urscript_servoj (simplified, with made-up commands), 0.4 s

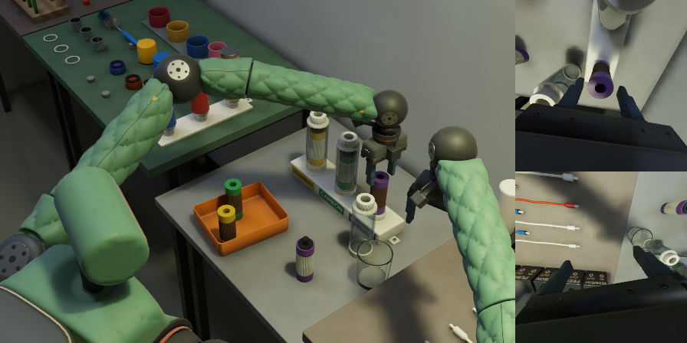R joints 154 69 -129 114 -63 102 -140, 592 -454 232, 0 0 -100, 0 100 0, 110. L joints 117 1 -114 71 -57 79 130, 839 -207 82, 0 0 -100, 94 -35 0, 60. Torso joints 509. Camera -467 -785 1292, 61 45 -65, 58 -81 -2
right: servoj([2.6855, 1.2016, -2.2555, 1.9904, -1.1049, 1.7755, -2.4367])
right: rq_move(0)
left: servoj([2.0405, 0.0122, -1.9893, 1.2317, -0.9862, 1.3784, 2.2754])
left: rq_move(115)
set_torso([0.509])

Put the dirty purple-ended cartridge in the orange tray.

left: servoj([2.0357, 0.0106, -2.0013, 1.2405, -0.9913, 1.3588, 2.2796])
